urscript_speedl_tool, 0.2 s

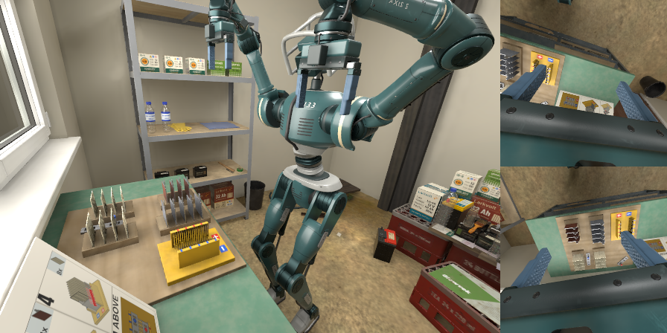R -106 -43 832, 0 100 0, 57 0 -82, 110. L 157 44 503, 0 100 0, 57 0 -82, 110. Base. Camera 1350, 2 36 93, 100 -5 0

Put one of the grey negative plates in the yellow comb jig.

speedl(in_tool([0.000, 0.000, 0.000, 0.00, 0.00, 0.00]), a=5) # right
rq_move(0) # right
speedl(in_tool([0.000, 0.000, 0.000, 0.00, 0.00, 0.00]), a=5) # left
rq_move(0) # left
set_base([0.261, 0.140, 0.47])
